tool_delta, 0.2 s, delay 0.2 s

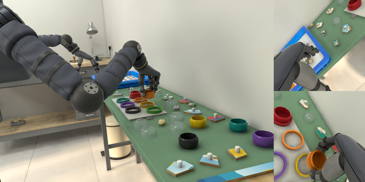R 33 231 970, 0 100 0, 64 0 77, 47, tips 15 15 124, 24 77 125, 6 77 125, -10 42 56, -22 42 51. L -315 166 1362, 0 100 1, -100 0 -9, 96, tips 15 12 123, 21 -106 124, 4 -106 125, -13 -107 122, -28 -104 102. Base. Camera 301, -2 22 97, 100 8 0

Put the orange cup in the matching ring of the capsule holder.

R575537507500500500485t501515498i499492499m500493498r500499501l500500500 L500500500
